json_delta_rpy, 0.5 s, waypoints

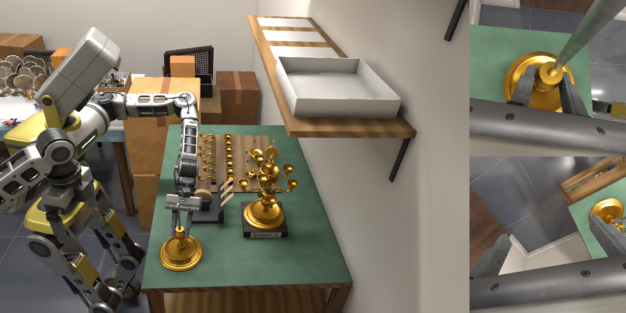R 280 -319 347, 0 0 -100, 0 100 0, 110. L 441 -91 98, 7 -67 -74, -99 -10 0, 34. Base. Camera 735 -818 966, -14 80 -58, 98 21 5

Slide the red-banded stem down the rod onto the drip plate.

{"right": {"position": {"x": -0.1, "y": -0.1, "z": 0.4}}, "left": {"position": {"x": -0.4, "y": 0.4, "z": -25.4}, "grip": 0.00}}
